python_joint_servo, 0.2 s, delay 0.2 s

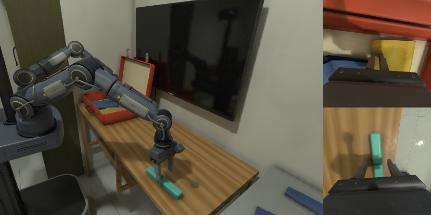R joints 46 47 -4 57 -18 55 42, 433 -672 67, 2 -14 -99, -99 -13 0, 61. L joints -5 61 1 73 -28 38 26, 624 118 30, 21 -8 -98, 2 -100 8, 12. Torso joints 494. Base. Camera 64 -1089 581, 57 72 -39, 80 -60 6
right.servo_j([0.808, 0.825, -0.068, 0.990, -0.313, 0.962, 0.727])
right.gripper.move(0.061)
left.servo_j([-0.085, 1.069, 0.015, 1.281, -0.494, 0.658, 0.458])
left.gripper.move(0.012)
torso.move(0.494)
base.move(0.000, 0.000, 0.000)

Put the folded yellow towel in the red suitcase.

right.servo_j([0.817, 0.830, -0.054, 0.990, -0.325, 0.958, 0.732])
left.servo_j([-0.103, 1.010, 0.020, 1.299, -0.485, 0.699, 0.458])
